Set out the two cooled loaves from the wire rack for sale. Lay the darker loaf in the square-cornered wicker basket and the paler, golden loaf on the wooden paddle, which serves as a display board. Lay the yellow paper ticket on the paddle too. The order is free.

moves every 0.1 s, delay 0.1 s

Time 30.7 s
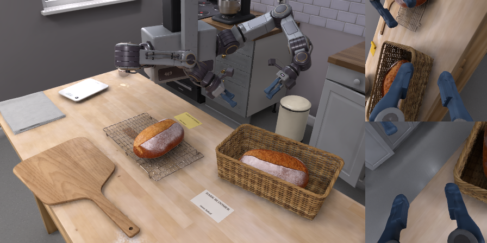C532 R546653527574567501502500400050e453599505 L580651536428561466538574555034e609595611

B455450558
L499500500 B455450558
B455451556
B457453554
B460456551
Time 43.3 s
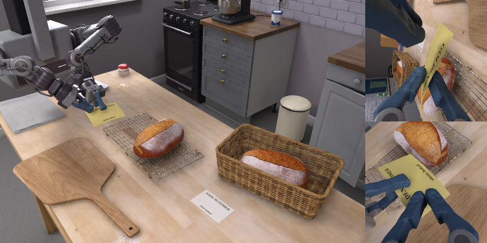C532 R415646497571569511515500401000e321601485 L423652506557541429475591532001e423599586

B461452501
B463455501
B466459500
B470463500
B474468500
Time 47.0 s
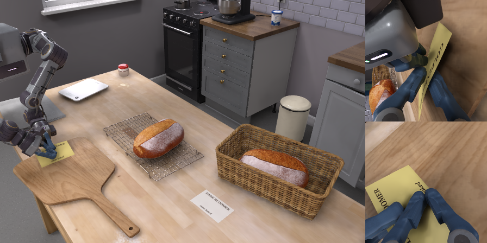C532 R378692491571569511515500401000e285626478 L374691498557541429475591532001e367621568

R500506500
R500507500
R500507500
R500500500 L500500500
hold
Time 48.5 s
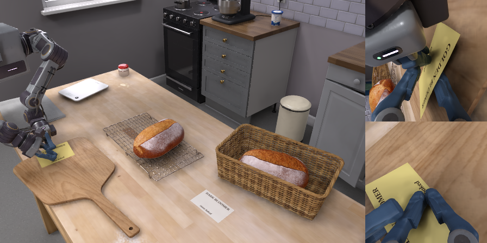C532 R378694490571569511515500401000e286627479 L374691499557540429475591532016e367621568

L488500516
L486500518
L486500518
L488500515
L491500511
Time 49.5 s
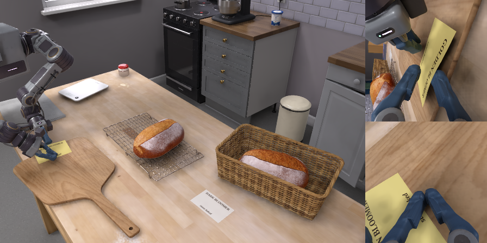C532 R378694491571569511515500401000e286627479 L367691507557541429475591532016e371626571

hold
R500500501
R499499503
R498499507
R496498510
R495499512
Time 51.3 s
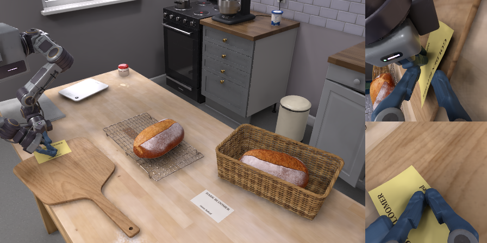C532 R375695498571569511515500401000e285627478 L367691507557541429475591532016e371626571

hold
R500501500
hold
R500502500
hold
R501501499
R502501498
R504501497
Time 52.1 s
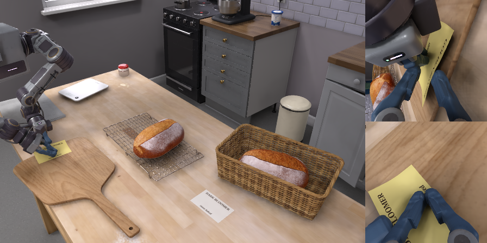C532 R375695498571569511515500401000e285627478 L367691507557541429475591532016e371626571

R505501495
R505501495
R505501495
R499500501
R498501502
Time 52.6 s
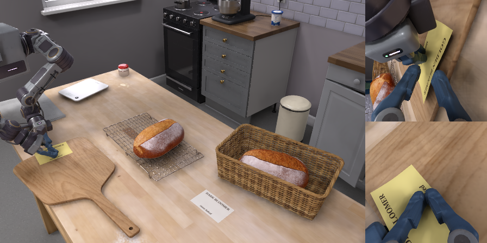C532 R377695496571569511515500401000e286627479 L367691507557541429475591532016e371626571

hold
hold
hold
hold
R503501497
R507501493
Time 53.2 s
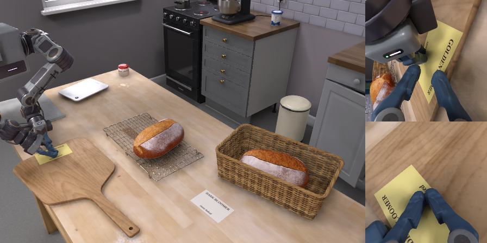C532 R377695496571569511515500401000e286627479 L367691507557541429475591532016e371626571

R508501492
R507501493
hold
R502501497
hold
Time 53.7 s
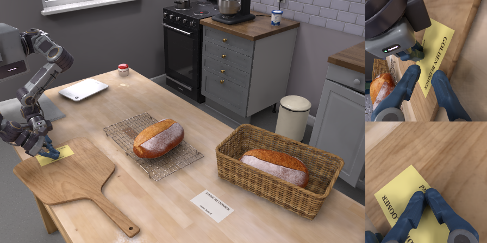C532 R379695494571569511515500401000e287628480 L367691507557541429475591532016e371626571

hold
hold
R500496500 L499494500
R500488501 L499487501
R500476501500498500500 L498476502500500501500
R500465502500496500500 L498465503500500502500
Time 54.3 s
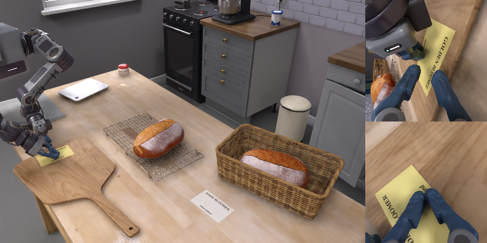C532 R379694494571569511515500401000e287627480 L366690507557541429475591532016e372626572

R498459504500492500500 L498458503501501504500
R496457506500487500500 L498455503501501507500e511483511
R494459509500481500500 L498456503501501509500e507470510
R493462510501478500500 L498459503502501511500e506461510
R492465512501475501500 L497461503502501513500e506457514
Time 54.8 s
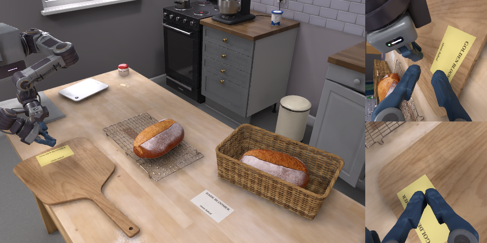C532 R378679496569569519527499404000e284618478 L365674509553545428469589533016e376622576

R492466512501475500540 L498464504502502513540e507457519
R492468512500476500540 L501467508502502514540e511460528
R492472511500478500540 L506471514503503516540e516467538
R493477510500481500540 L515478524503503519540e525480555
R495482509500484500540 L524484534504504521540e531494572
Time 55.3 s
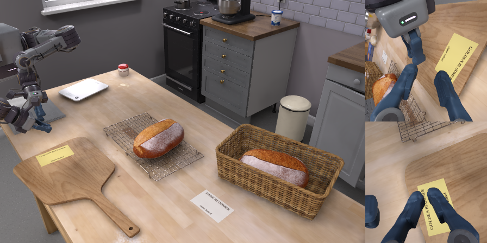C532 R375666500560569540556500417009e283610479 L365661511542556429454581536028e380606585

R496486508500488500540 L532490543504504523535
R497489507500490500540 L537494548503504524500
R497491507500491500537 L540496551503504525500
R498492507501492501500 L541496552503504525500
R498492507501492501500 L542497553503505525500
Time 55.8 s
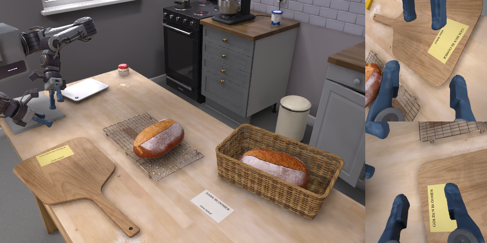C532 R373660503552569550570499428053e284607480 L377656527520570431433561543072e391607616

R497492506500492500500 L543497553504505525500
R497491506500492500500 L543497554504504525500
R497491506500493500500 L543497554504504526500
R498491506500492500500 L543497554504504526500
R498492506500492500500 L542497553504504525500
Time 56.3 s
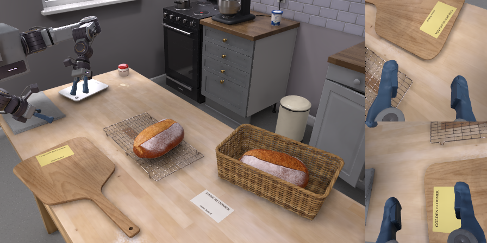C532 R372657506546569556577500436072e286605482 L394655548491575435420533550072e388613641

R498492506500493500500 L539497550504503524500
R498493505500494500500 L535496544503503521500
R498495504500495500500 L527497534502502517500
R499496503 L519498523501501512500
R499498502 L511499514
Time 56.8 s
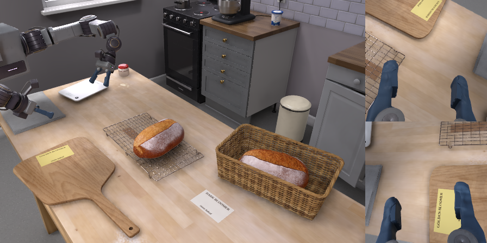C532 R371654508541569559583500444072e287603483 L408653567465571439416506555072e388612642

hold
L502500503501500501500
hold
hold
hold
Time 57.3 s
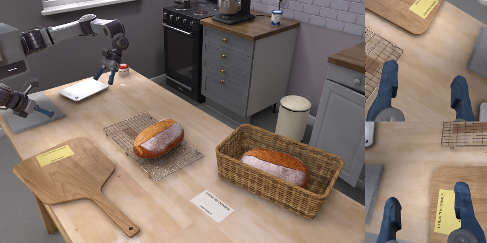C532 R371653508540569560583500445072e287603483 L411653570460569439416500555072e388610640

B502501499
B507506498
B515512495
B523518492
B531524490
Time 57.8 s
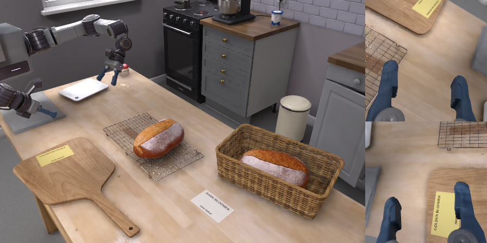C532 R375653507541569560583500444072e290603483 L416653569460569440417500556072e393610638

B537529488
B543533486
B547536484
B550539483
B553540483
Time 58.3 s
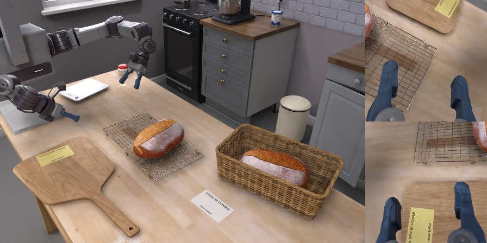C532 R400653500544569557580500440072e312603481 L444653559457569442420500560072e422610631

B554540483
B553540483
B551539483
B548537484
B544534485
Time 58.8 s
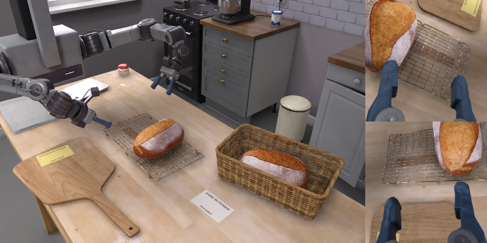C532 R431653490547569554576500434072e341603476 L478653546453569445424500565072e461610619

B538530487
B532525489
B526520491
B519514494
B510508497
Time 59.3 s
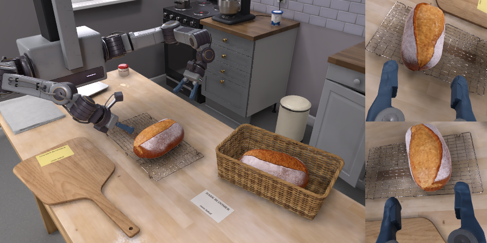C532 R451653481550569552573500431072e363603471 L501653535451569448427500569072e490610607

hold
hold
hold
hold
hold
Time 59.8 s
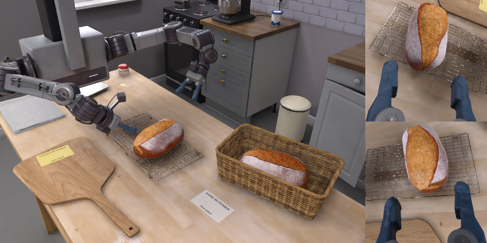C532 R451653481550569552572500431072e364603471 L501653535451569448427500569072e491610607

R500505500 L500505500
R500512500501500499500 L500512500499500501500
R501524501502500498500 L500524499498500502500
R501535501503500498500 L500536499497500502500
R501543501503500497500 L499544499497500503500
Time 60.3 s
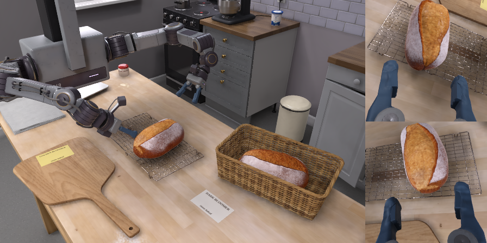C532 R451658481550568553572500431072e364605470 L501658535450568447427500569072e491612608

R501545501503500497500 L499546500497500503500
R500538501 L500539500
R500528501502500498500 L500528500498499501500
R500516500 L500516500
R500508500 L500508500
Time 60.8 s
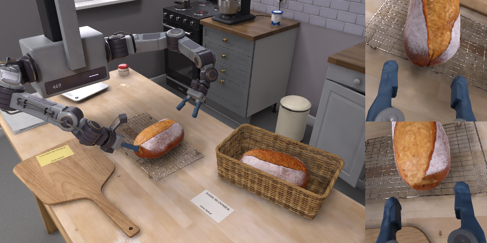C532 R451673482552565556573500431072e366615469 L501673534448565445427500569072e492619608

hold
hold
hold
R501504500 L500504500
R501509501 L499508499
R502518502 L499517499500500501500
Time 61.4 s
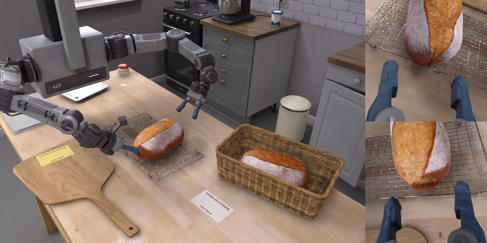C532 R452674482553564556573500431072e366616469 L501674534448564444427500568072e492620609

R502526503 L498526498
R504533504 L496533497
R505536505 L495536495
R507532508 L493532493500500500500
R510525510 L491526490
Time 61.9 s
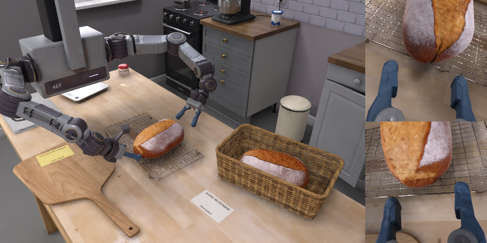C532 R453684483552564556573500431072e369622470 L500684533447564444427499569072e492624606

R512517513 L488517487
R514510515 L486510486
R514505515 L486505485
R514502515499500500494 L486502486500500500494
R512500513 L487500487
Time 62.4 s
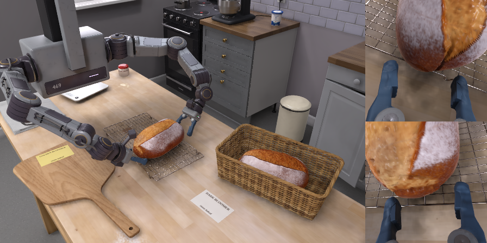C532 R457691488552564556573500431072e374627472 L496691529447564444427499569072e492628604

R511499511 L489499489
R509499509 L492498491
R507498507500500500497 L493497493
R505495506 L495495495
R504491504 L496491496
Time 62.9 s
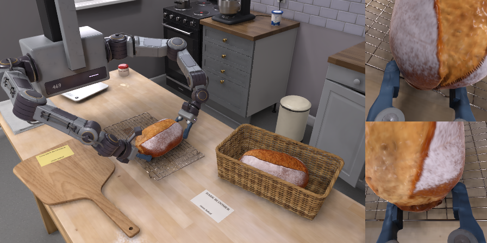C532 R461691492552565555573500432065e377628475 L492691525447564444427499568066e492628603

R503486503 L497486497
R502481503 L498481497
R502478502 L499478498
R502477502 L499477498
R502480502 L498480498
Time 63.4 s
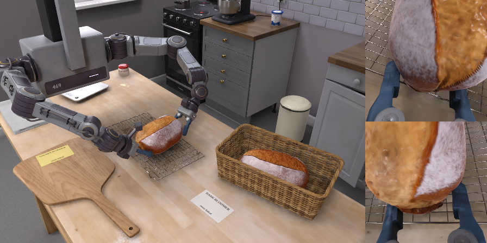C532 R462686492552565555573500431065e377624474 L491686524447564444427499568066e492626604

R502484502 L499484498
R501490502
hold
hold
hold
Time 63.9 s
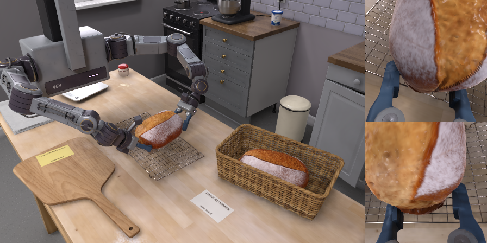C532 R462681493552565555573500432065e376621473 L491681524447564444427499568066e492624605

hold
R497499499 L494499497
R491499496 L489499494
R480500491 L478499489
R470500487 L467500484499501500500
R459501482501501499500 L456500479e500509496
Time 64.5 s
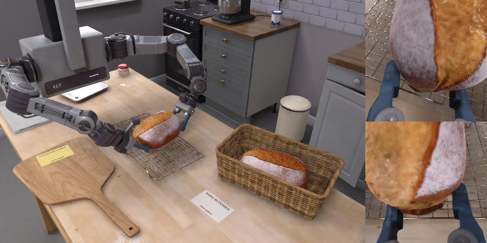C532 R459681491552565555573500431065e373620472 L489680523447564445427499569066e492624605

R451501479 L449500475
R446501477 L444500473
R444501476 L443500473499501500500
R444501476 L442500473
R444501476501501500500 L442500472
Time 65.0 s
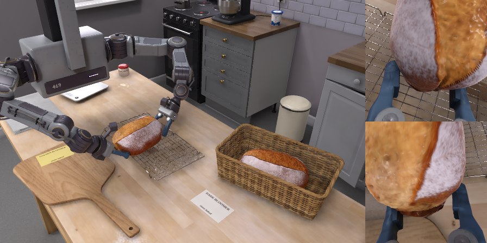C532 R440681483553564555572499431065e356618465 L470681514447564445428500569066e493627601

R444501476 L441500472500501501500
R443501476 L441500473
R443501476 L441500473499502500500
R443501477 L441500473e491512458
R444501477 L441501472e488512456
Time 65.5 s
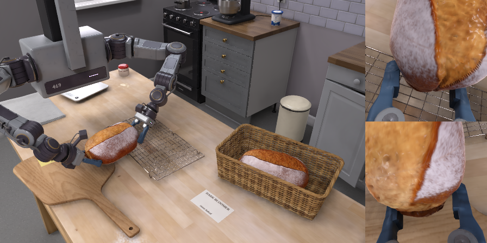C532 R418682473554564554571500430065e337615464 L447682503446564446429500570066e492629589

R444502476501501500500 L441500472
R444502476 L442500472
R446504477 L444502474
R452508480 L450507477500501500500
R461513484 L458513481
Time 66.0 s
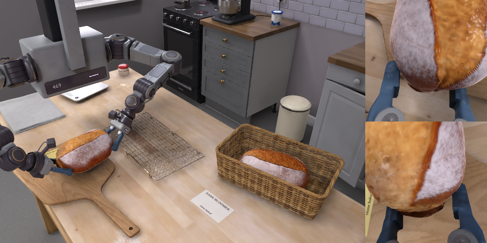C532 R395683463555564554570500429065e323614466 L425682493446564446429500571066e486633571

R474519490500500500500 L471518486
R484523494500500500507 L482522491499500500506
R493521498 L491520496
R497517500 L496516498
R499510500 L498510499
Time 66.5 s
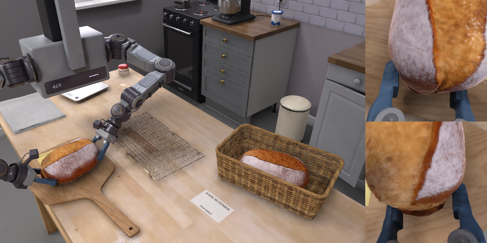C532 R385690458555564554570500429066e320616467 L414689488446565446430500571070e480637562

hold
L500503499
hold
R501501501
hold
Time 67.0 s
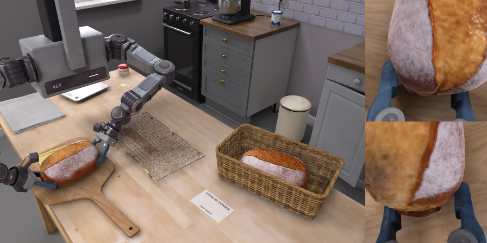C532 R384692458555564554570500429072e321617466 L414692487446564446430501571072e480639562

hold
R499500499 L501500501
R496500497 L503500504
R491499492 L508499508
R486498488 L514498512500501501500
R482493483500501500500 L518495516
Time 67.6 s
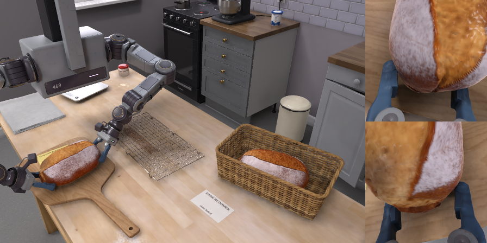C532 R383692456555564554570500429072e321617466 L415692489446564446430501571072e480639564

R480488481 L521489519501501500500e515494524
R481477482 L520479518e515487523
R483467484499500501500 L517467516
R487455487 L514456512501500499500
R490448491499500501500 L510448509502500499500
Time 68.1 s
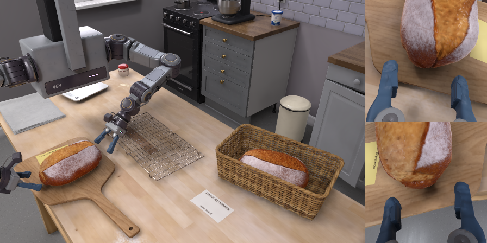C532 R375684449555564553570500428072e319614467 L423684496445564447430500572072e486635572

R493446494499500502500 L507447506
R496450497 L504450504502500498500
R497460498499499502500 L503460503
R498472499 L501471501
R499484500 L500484501
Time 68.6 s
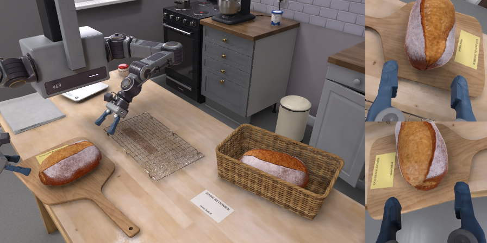C532 R373666447554566552570500428072e317603471 L425665498446566448430500571072e488623575

R500492500 L500492500
R500497500500500500500
hold
hold
hold
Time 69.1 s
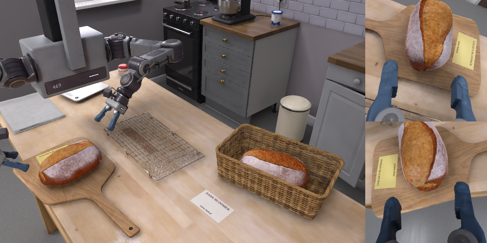C532 R373663447553567552570500428072e317601472 L425662498447567448430500572072e488620575

hold
hold
hold
hold
hold
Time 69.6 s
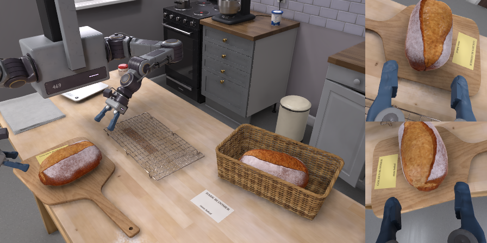C532 R373663447553567552570500428072e317601472 L425662498447567448430500572072e488620575

done
